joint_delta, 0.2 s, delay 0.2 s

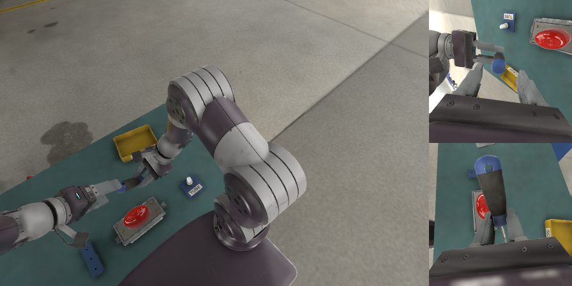R joints 5 -5 67 96 79 44 8, 382 -63 224, 21 67 -71, 96 0 28, 26. L joints -1 -12 52 112 79 46 -73, 360 25 302, 20 -71 -68, 20 71 -68, 65. Torso joints 876. Base. Camera -5 -47 861, 43 -38 -82, -66 -75 0

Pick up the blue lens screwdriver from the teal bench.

R500494516488499501502490 L415568539444623458433500 T503 B500500500
